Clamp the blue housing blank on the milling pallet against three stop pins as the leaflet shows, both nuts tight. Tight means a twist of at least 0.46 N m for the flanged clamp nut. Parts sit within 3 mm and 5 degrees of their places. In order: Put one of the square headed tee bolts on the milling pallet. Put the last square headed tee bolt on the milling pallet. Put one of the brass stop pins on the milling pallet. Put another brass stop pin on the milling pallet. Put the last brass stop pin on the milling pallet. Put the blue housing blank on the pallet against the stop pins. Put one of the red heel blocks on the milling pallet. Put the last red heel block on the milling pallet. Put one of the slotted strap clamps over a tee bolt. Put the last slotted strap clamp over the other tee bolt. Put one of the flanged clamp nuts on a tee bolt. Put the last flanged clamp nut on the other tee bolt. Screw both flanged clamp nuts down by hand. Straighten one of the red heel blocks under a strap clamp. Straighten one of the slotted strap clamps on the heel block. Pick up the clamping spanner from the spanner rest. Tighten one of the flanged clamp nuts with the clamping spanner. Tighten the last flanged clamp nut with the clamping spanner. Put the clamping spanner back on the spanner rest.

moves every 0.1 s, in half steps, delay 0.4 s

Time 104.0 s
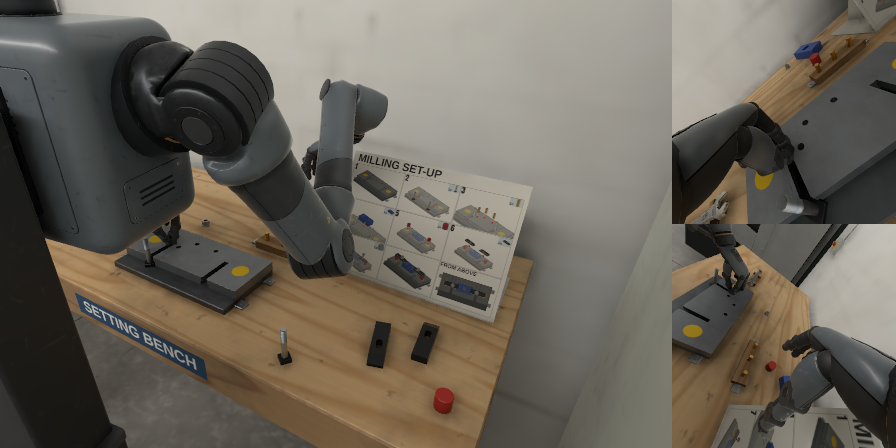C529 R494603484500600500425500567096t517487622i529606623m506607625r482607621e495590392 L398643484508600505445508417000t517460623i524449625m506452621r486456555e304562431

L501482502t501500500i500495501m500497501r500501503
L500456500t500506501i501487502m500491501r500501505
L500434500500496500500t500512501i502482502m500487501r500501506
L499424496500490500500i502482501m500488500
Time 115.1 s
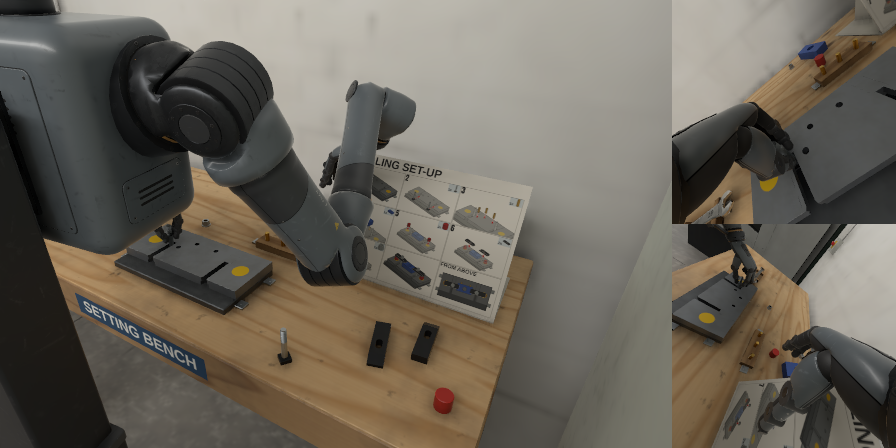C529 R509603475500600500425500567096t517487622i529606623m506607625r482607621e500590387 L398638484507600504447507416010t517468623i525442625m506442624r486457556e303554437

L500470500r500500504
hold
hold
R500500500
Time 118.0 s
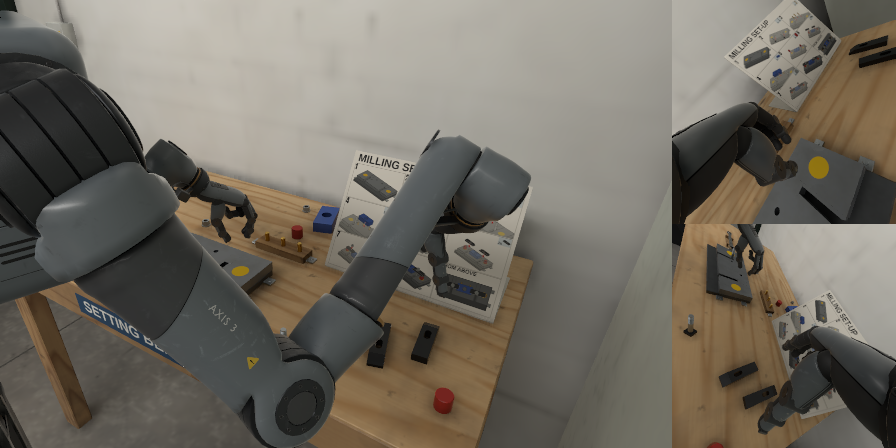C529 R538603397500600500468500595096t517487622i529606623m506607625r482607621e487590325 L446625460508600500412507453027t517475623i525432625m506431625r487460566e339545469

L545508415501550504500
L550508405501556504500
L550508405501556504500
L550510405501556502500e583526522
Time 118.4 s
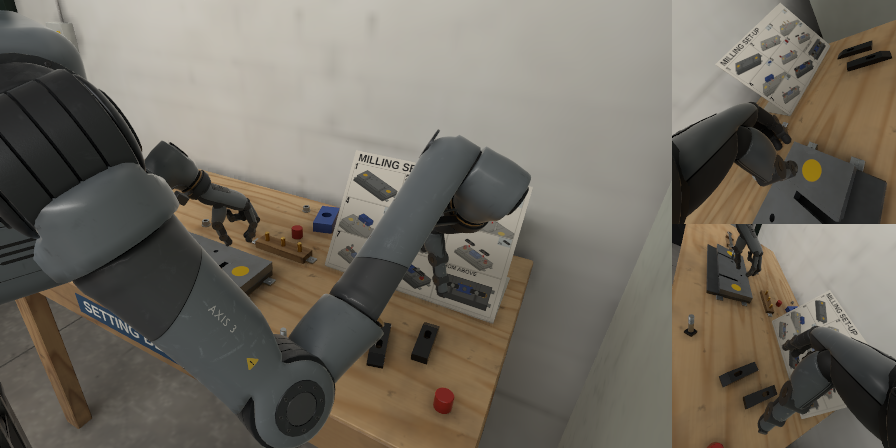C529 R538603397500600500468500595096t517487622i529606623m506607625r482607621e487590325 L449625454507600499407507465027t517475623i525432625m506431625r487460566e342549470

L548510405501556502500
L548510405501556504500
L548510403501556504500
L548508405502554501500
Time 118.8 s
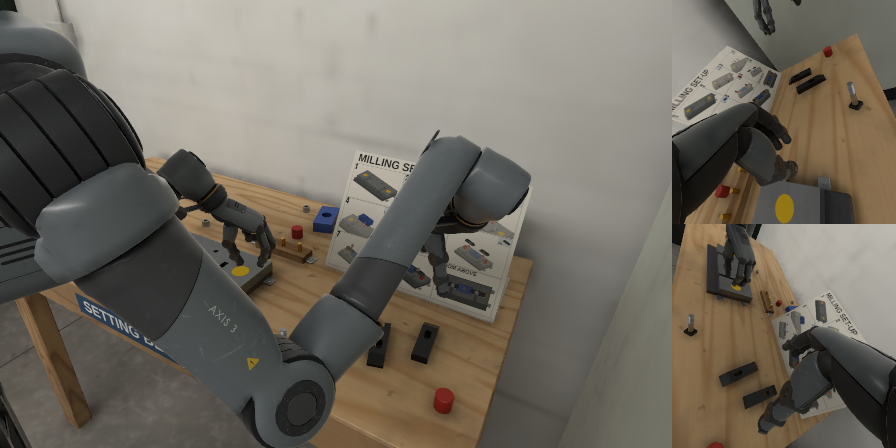C529 R538603397500600500468500595096t517487622i529606623m506607625r482607621e487590324 L459627433504600498400504506027t517475623i525432625m506431625r487460566e358556475

L547508408502552501500
L538506427502542501500
L525504449500530500500e574486491
L511502474500516500500
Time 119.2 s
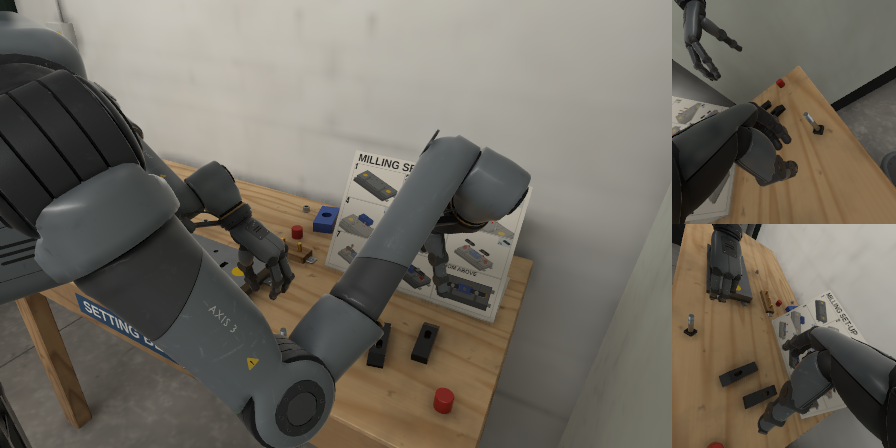C529 R538603397500600500468500595096t517487622i529606623m506607625r482607621e487590324 L470630412501600498412502547027t517475623i525432625m506431625r487460566e382560477

hold
hold
hold
L502498499498488501500
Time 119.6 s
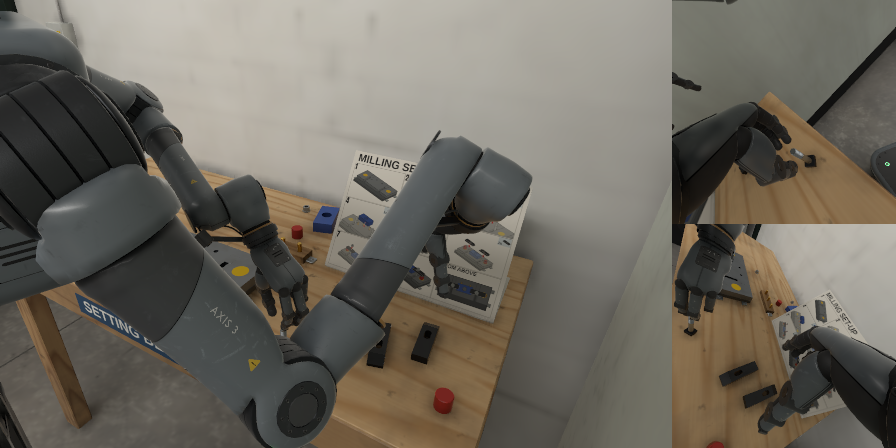C529 R539603397500600500468500595096t517487622i529606623m506607625r482607621e487590324 L477631398500600500429500570027t517475623i525432625m506431625r487460566e399558475

L504498499498476501500
L502500499499464498500
L500500500499456498500
L500498500500462500500
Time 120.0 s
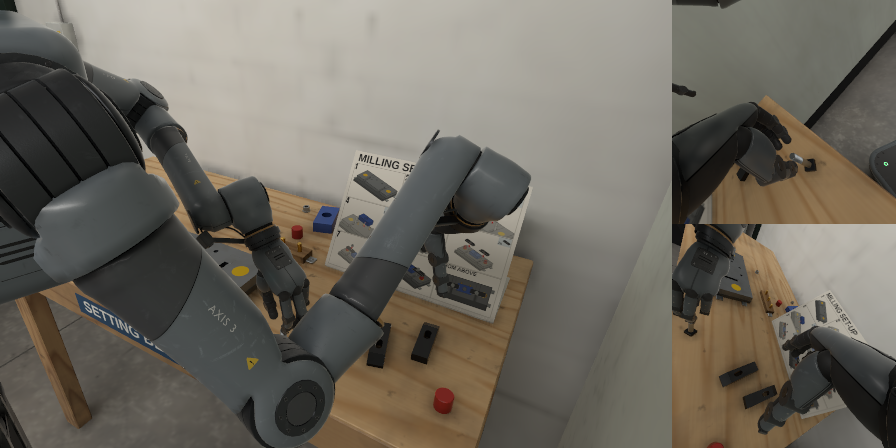C529 R538603397500600500468500595096t517487622i529606623m506607625r482607621e487590324 L477631398500600500428500570027t517475623i525432625m506431625r487460566e398559475

L501498498500472500500
hold
L500500500500496500500
L500500500
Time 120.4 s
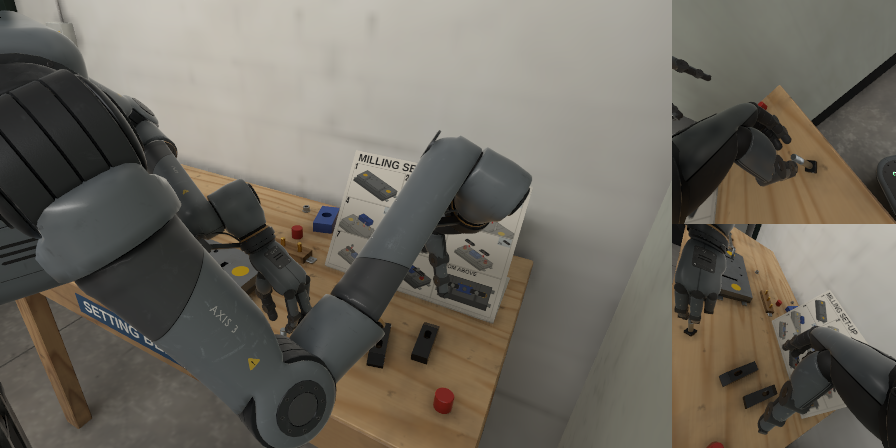C529 R538603397500600500468500595096t517487622i529606623m506607625r482607621e487590324 L477631398500600499412501547027t517475623i525432625m506431625r487460566e391569470

hold
L500504500
L500520500
L500538500
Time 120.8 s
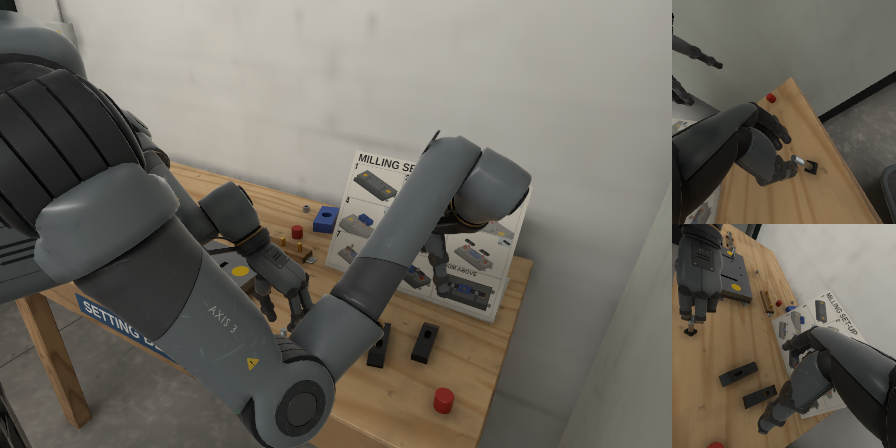C529 R538603397500600500468500595096t517487622i529606623m506607625r482607621e487590324 L478631397500600499408501539027t517475623i525432625m506431625r487460566e389571468

L500550500
L500552500
L501548502
L500540500
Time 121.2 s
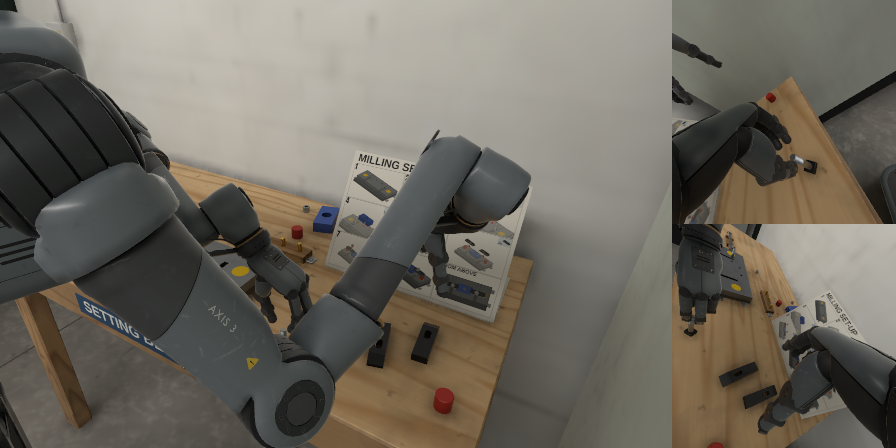C529 R538603397500600500468500595096t517487622i529606623m506607625r482607621e487590324 L478634397500600499408501539027t517475623i525432625m506431625r487460566e389573467

L500524500
hold
L500500500
hold
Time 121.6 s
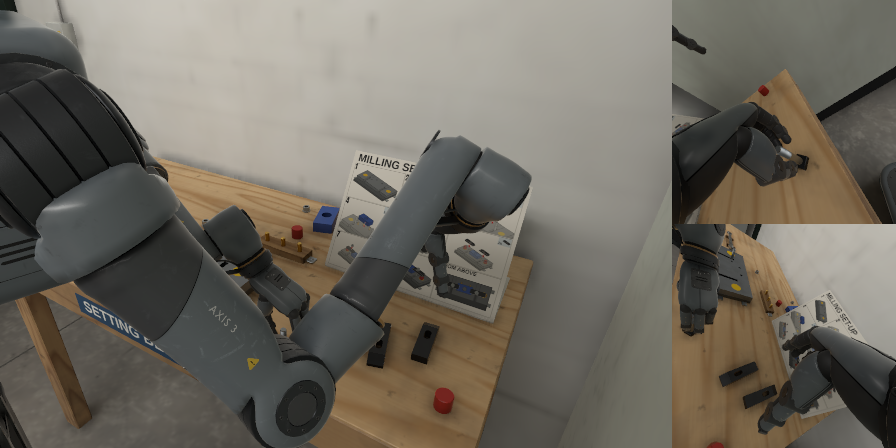C529 R538603397500600500468500595096t517487622i529606623m506607625r482607621e487590324 L478645398500600499408501539027t517475623i525432625m506431625r487460566e388577464

Lt500498500i500503500m500503500
Lt500495500i499505500m500505500
Li499506500m500506500
Lt500496500i499506500m500506500
Lt500496500i499506500m500506500
Li499506500m500506500
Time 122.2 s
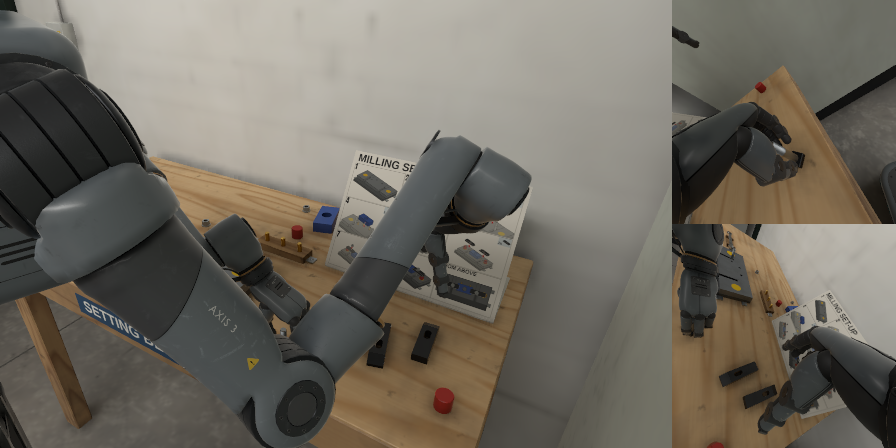C529 R538603397500600500468500595096t517487622i529606623m506607625r482607621e487590324 L478647398500600499408501539025t517474623i525433625m506433625r487460566e388578463

Lt500496500i499506500m500506500
Lt500496500i499506499m500506499
Lt500498500i499506499m500506499
Lt501496499i500504499m500502499
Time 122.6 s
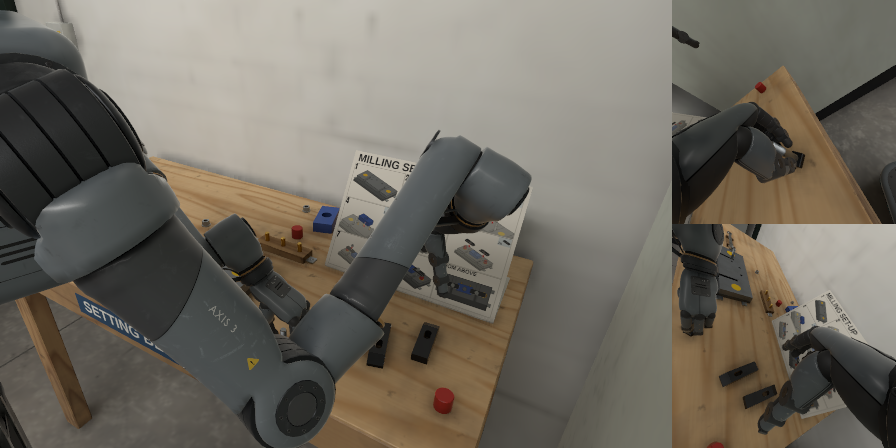C529 R538603397500600500468500595096t517487622i529606623m506607625r482607621e487590324 L478647398500600499408501539012t517469623i525440625m506440625r487460566e388578463

Lt502487495i499507497m500504497r500500498
Lt502481493i499509496m500506496r500500497
L500496500
L500474500i499511496r500500497e505488511
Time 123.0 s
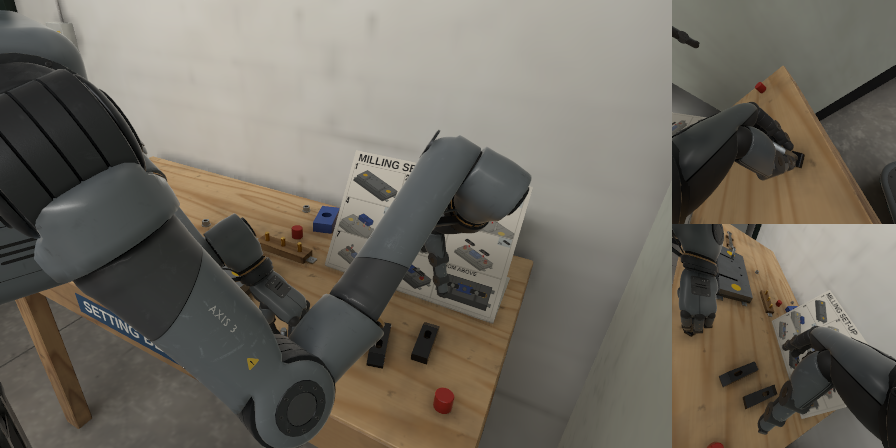C529 R538603397500600500468500595096t517487622i529606623m506607625r482607621e487590324 L478647398500600499408501539005t516467624i524445625m506447624r487460566e388578463

L495452505502498499500r500500497e500478521
L469452531502488499500t503485495e462474527
L442462560500478500500t503483494i499512495m500506497r500500497
L426472577500474500500t503481493i499514494m500507497
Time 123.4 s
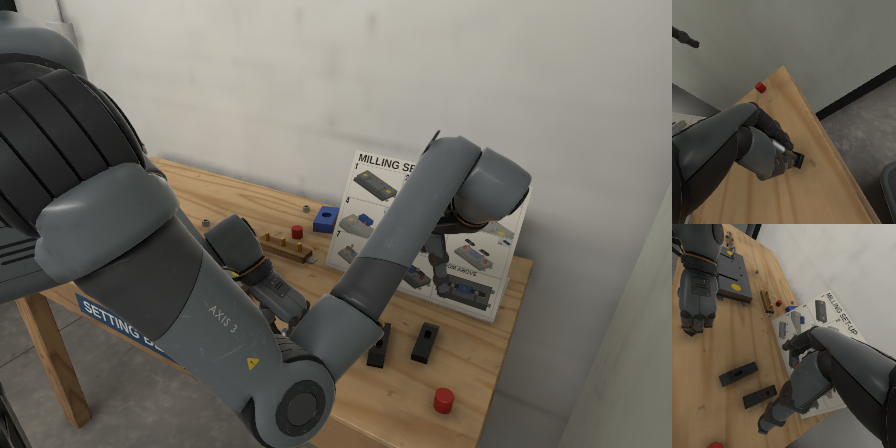C529 R538603397500600500468500595096t517487622i529606623m506607625r482607621e487590324 L478646398500600499408501539001t516464622i524445625m506448623r487460564e388577464

L423480582500472500500t503479492i499515494m500508497r500499497
L423486582500470500500t504477491m500508496
L425488579500470500500r500499498
L427486579500472500500i499516493r500499499
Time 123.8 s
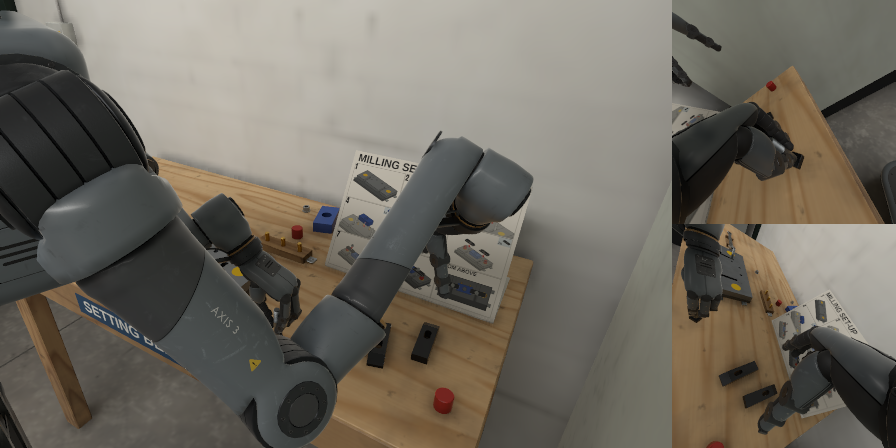C529 R539603397500600500468500595096t517487622i529606623m506607625r482607621e487590324 L470636406501600499404501529001t516464623i524445625m506448623r487460560e374570470

L427486579500472500500e419424500
L425488579501472502500
L425488581501472502500
L425490581500472500500
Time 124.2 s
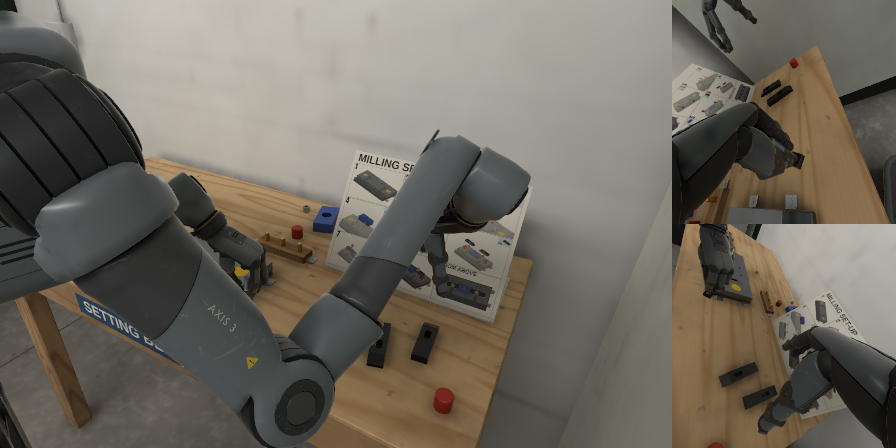C529 R538603397500600500468500595096t517487622i529606623m506607625r482607621e487590325 L453633424501600499400501507000t517463623i524444625m506449623r487459557e351559471

L427494579500474500500
L434506568500482500500
L449516554500490500500
L470522533
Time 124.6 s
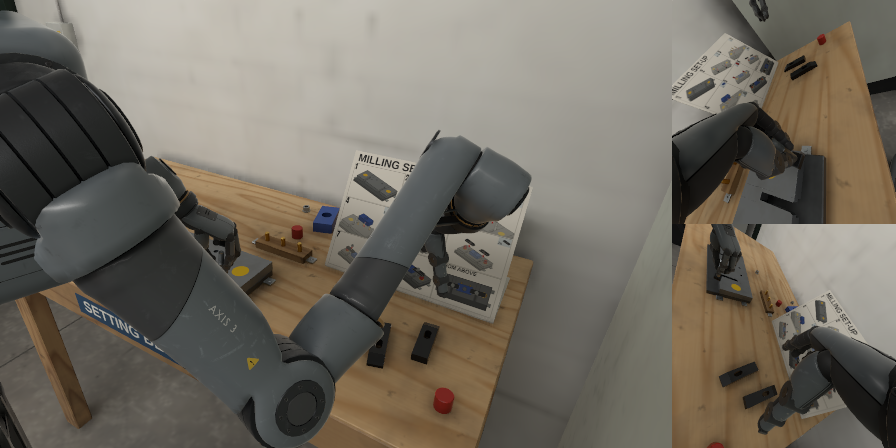C529 R538603397500600500468500595096t517487622i529606623m506607625r482607621e487590324 L437630442501600499401501486000t517463623i524445625m506449623r487458557e336540469

L489518513
L501510502
hold
hold
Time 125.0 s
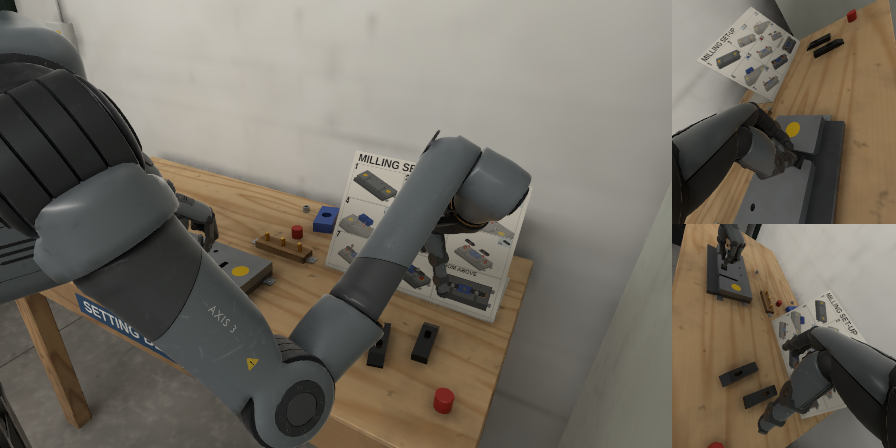C529 R538603397500600500468500595096t517487622i529606623m506607625r482607621e487590324 L424632455501600499403501474000t517463623i524445625m506449623r487458557e332529466

hold
L499500482501498498500
L502504462500494494500e495518495
L504508447498492492500e488536487
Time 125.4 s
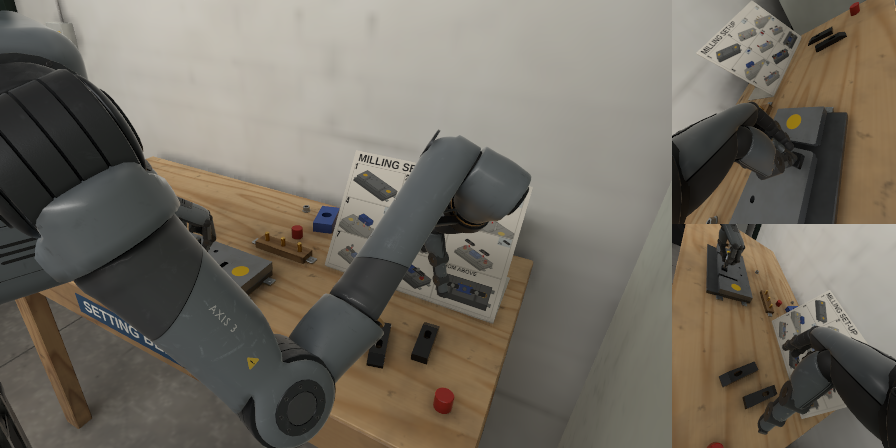C529 R538603397500600500468500595096t517487622i529606623m506607625r482607621e487590324 L424634456501600499403501474000t517463623i524445625m506449623r487458557e332531466

L505512443498492492500e481548478
L501524460498494494500e485550477
L500536484e493544483
L501534498e499532490
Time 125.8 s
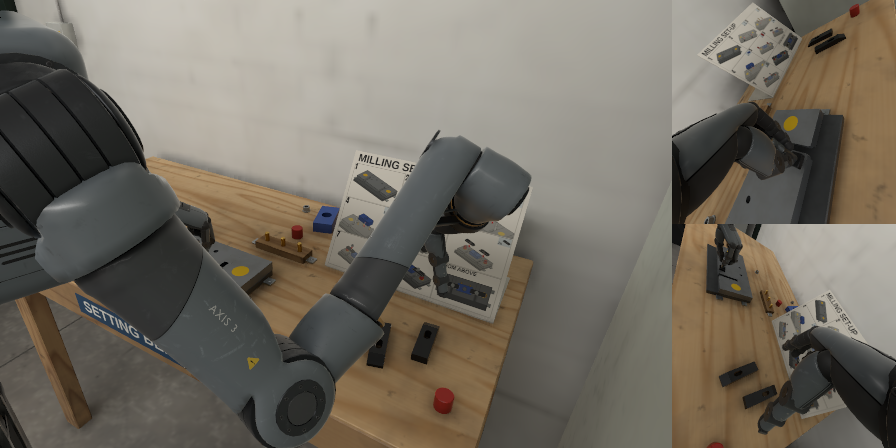C529 R538603397500600500468500595096t517487622i529606623m506607625r482607621e487590324 L424635451504600499404504471000t517463623i524445625m506449623r487458557e330535465

L503524503502500499500t504479491i499517492m500506497r500499499e500522494
L501510504507500496500
L501504502510500493500
L500502500509500495500
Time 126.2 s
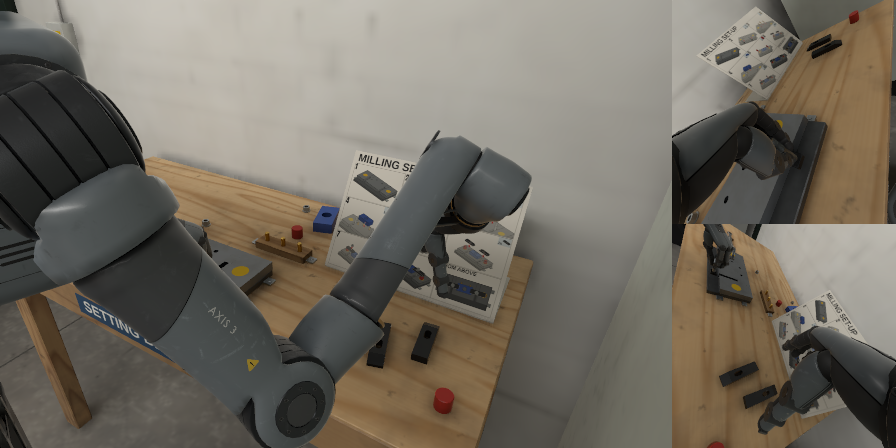C529 R538603397500600500468500595096t517487622i529606623m506607625r482607621e487590324 L425641444508600499406507468000t517463623i524445625m506449623r487458557e328545461

hold
hold
hold
L498498501496500501500
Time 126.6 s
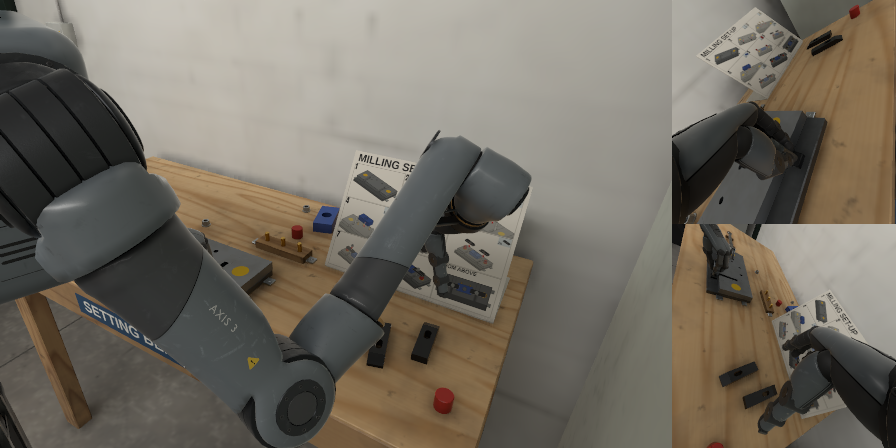C529 R538603397500600500468500595096t517487622i529606623m506607625r482607621e487590324 L425643445511599504406512468000t517463622i524445625m506449623r486457556e327548458

L496498501495498504500
hold
hold
L500500500504500499500
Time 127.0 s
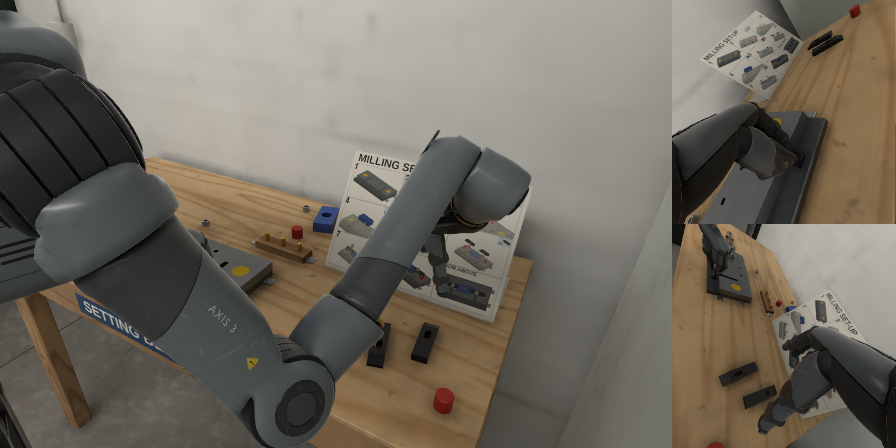C529 R538603397500600500468500595096t517487622i529606623m506607625r482607621e487590324 L425643445511599504406512468000t517463622i524445625m506449623r486457556e327548459

L500500500505500496500
L500500500505500496500
hold
hold
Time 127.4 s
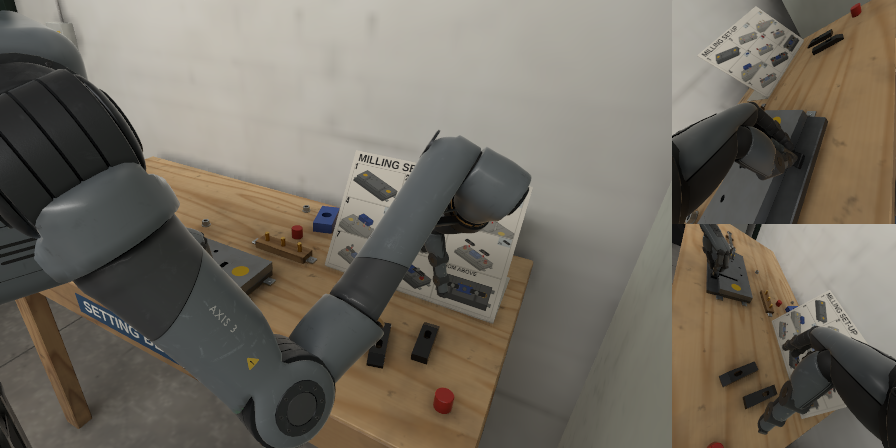C529 R538603397500600500468500595096t517487622i529606623m506607625r482607621e487590324 L425643445510599503406510467000t517463622i524445625m506449623r486457556e327547459

L500498500496502501500
L501498498492502502500
hold
hold
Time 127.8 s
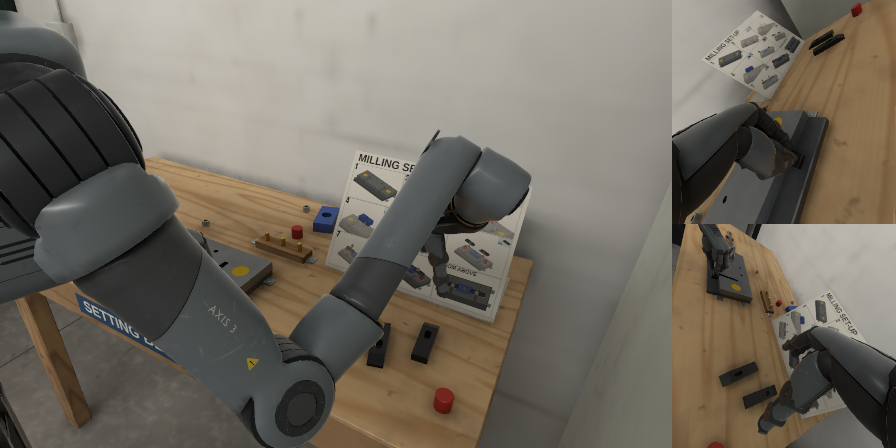C529 R538603397500600500468500595096t517487622i529606623m506607625r482607621e487590324 L425643445512599506406513468000t517463622i524445625m506449623r486457556e326548458

L500500500504500499500
L500500500508500498500
L500500500
hold
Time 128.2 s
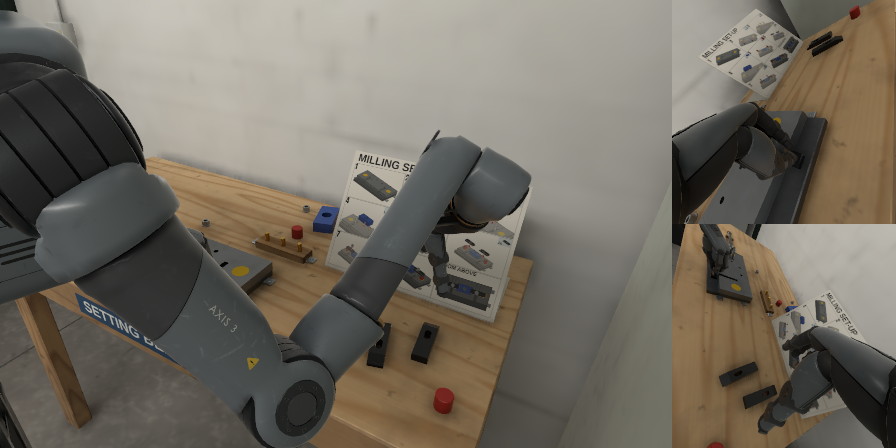C529 R538603397500600500468500595096t517487622i529606623m506607625r482607621e487590324 L425642445511599502406511468000t517463622i524445625m506449623r486457556e327547459

hold
L501500504500498500500
L504500507
L505500509502498499500
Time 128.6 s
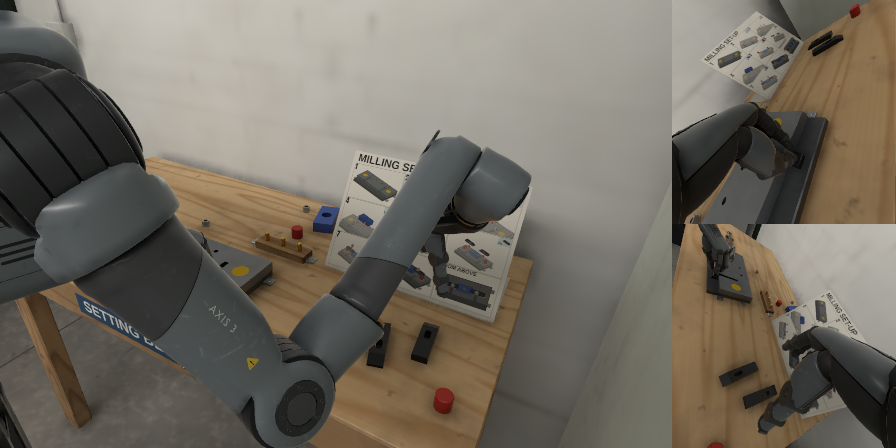C529 R538603397500600500468500595096t517487622i529606623m506607625r482607621e487590324 L425642445512599506406513468000t517463622i524445625m506449623r486457556e327548458

L505500509
L507500509502500499500
L507500509
L504500505501500498500t502486495i499515494m500503499
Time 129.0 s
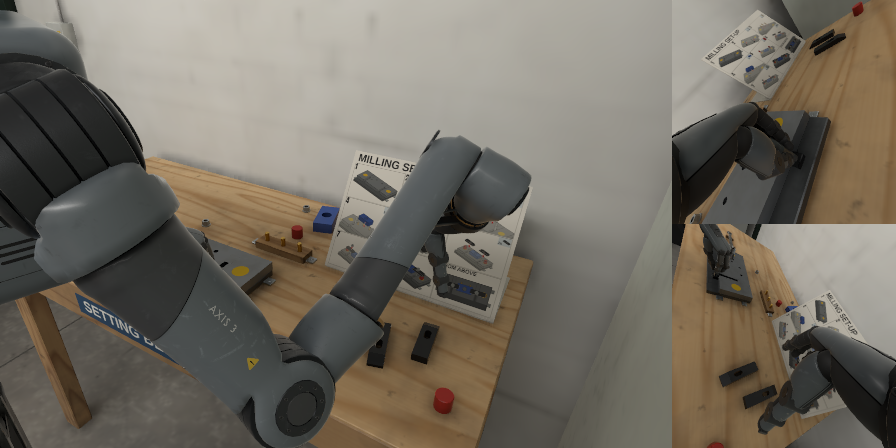C529 R538603397500600500468500595096t517487622i529606623m506607625r482607621e487590324 L426643446512599506406513467000t517463622i524445625m506449623r486457556e327548458

Li499514494m500502499
hold
hold
L505500509
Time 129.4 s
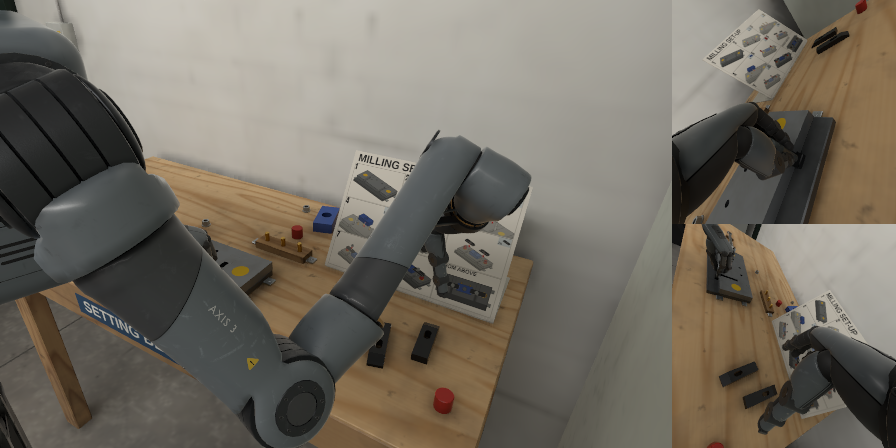C529 R538603397500600500468500595096t517487622i529606623m506607625r482607621e487590324 L427643448512599507407514467000t517463622i524445625m506448623r486457556e327549458

L512500520501500498500
L516500529
L519500532
L520500534502500499500
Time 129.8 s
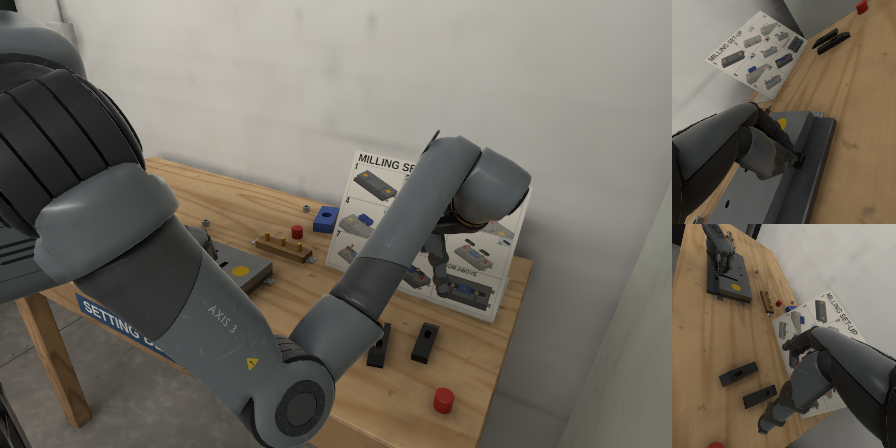C529 R538603397500600500468500595096t517487622i529606623m506607625r482607621e487590324 L427643448513599507407514467001t516464623i524445625m506448624r486457556e327549458

L520500536
L520500536502500499500e516502514
L520500534e517498516
L515500525495500504500
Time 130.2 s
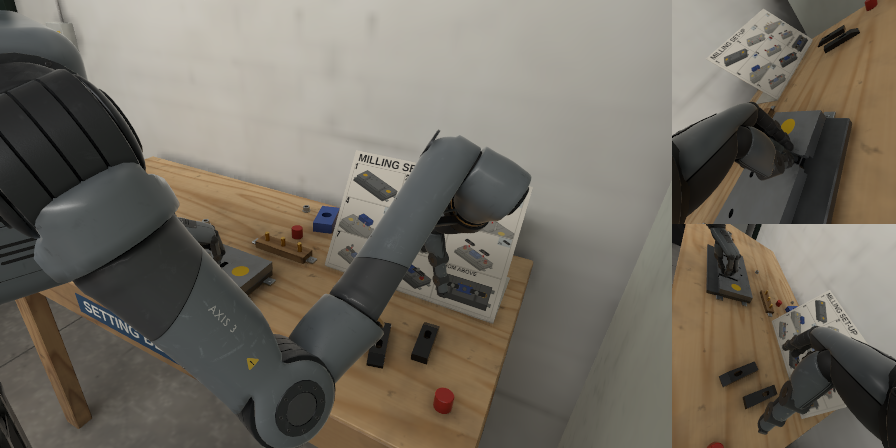C529 R538603397500600500468500595096t517487622i529606623m506607625r482607621e487590324 L431643455514599509407516468001t516463622i524445625m506448624r486457556e329550460

L508500512489500505500
L504498505491500505500
Lt504485495i499514494m500504499
L500500500t504482494i499516494m500505498
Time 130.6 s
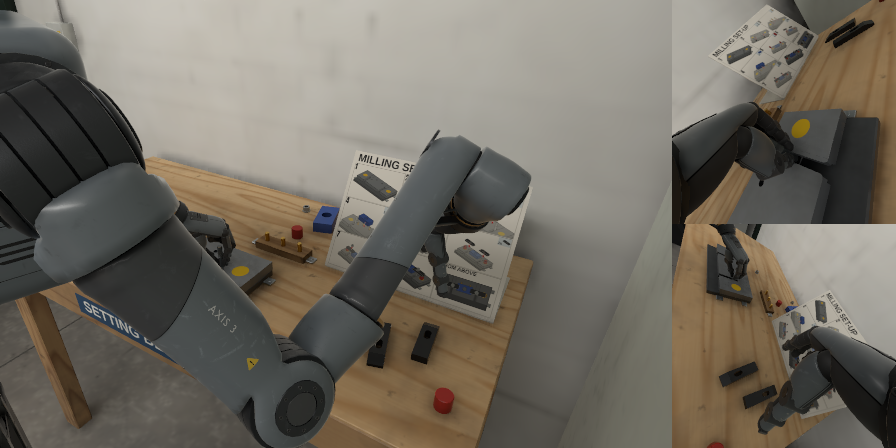C529 R538602397500600500468500595096t517487622i529606623m506607625r482607621e487589324 L435643462513599507407515468001t516464622i524445625m506448624r486457556e333549463

L500500500t504479492i499517493m500506497
Lt503486495i499512495m500503498
Lt501496498i500504498m500501499
Lt500501500i500499500m500499500
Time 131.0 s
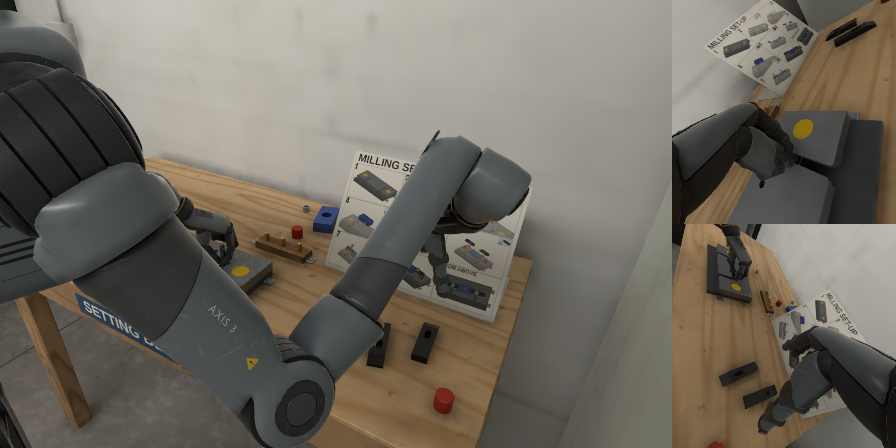C529 R538603397500600500468500595096t517487622i529606623m506607625r482607621e487589324 L435643462511599503406511467001t517464623i524445625m506448624r486457556e334548465

Lt500501500i500499500m500498500
Lt500502500i500498500m500497500
Lt500502500i500498500
Lt500506500i501493499m500492501r500501502
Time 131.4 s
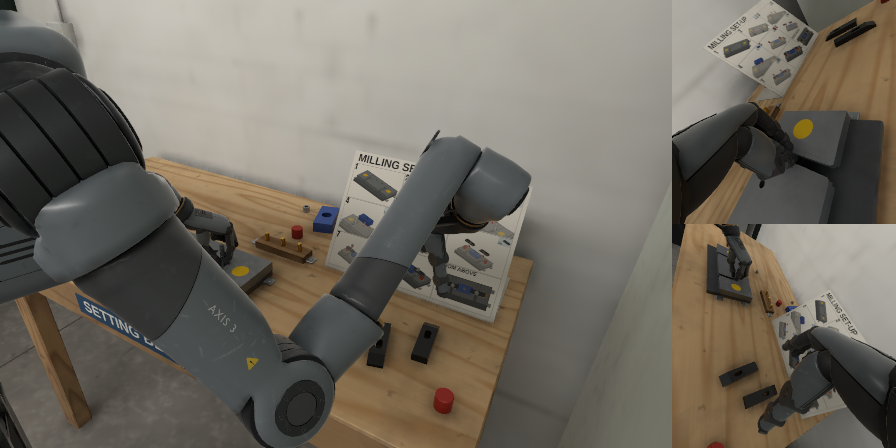C529 R538603397500600500468500595096t517487622i529606623m506607625r482607621e487589324 L435643462511599503406511467002t517465623i524444625m506448624r486457556e334548465

Lt500511501i501487499m500483501r500501505
Lt500508501i501490500m500486501r500501505
Lt500503500m500492500r500501505
Lm500499500r500501505
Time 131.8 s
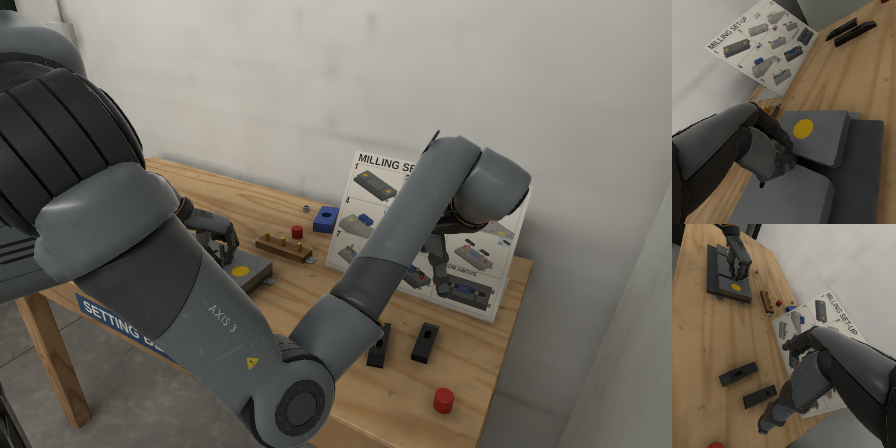C529 R538603397500600500468500595096t517487622i529606623m506607625r482607621e487589324 L435643462511599503406511467009t517468623i525441625m506444624r486457556e334548465

Li500501500r500501505
L500496500
L500476500
L500454500
